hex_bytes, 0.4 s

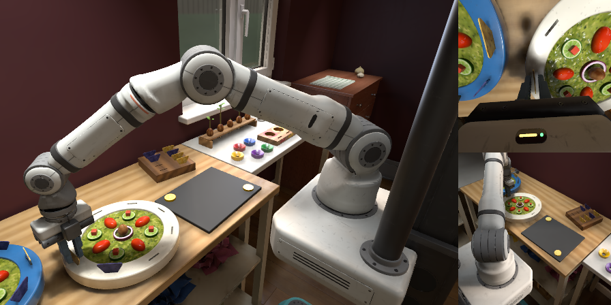R -353 538 505, 1 100 0, 63 0 78, 14. Base. Camera 1406, 1 45 89, 100 -3 0

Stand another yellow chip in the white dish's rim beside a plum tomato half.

8047FC728800800800DE9800800800
